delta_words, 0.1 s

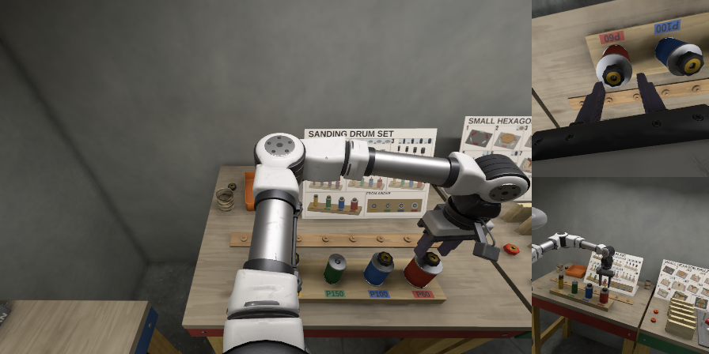R 384 482 291, 0 100 0, -100 0 -5, 47. Base. Head 0 41. Camera 633, 0 66 75, 100 0 0

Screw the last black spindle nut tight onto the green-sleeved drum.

R left 40 up 12 away 27 ccw 9 B500500500 E500500
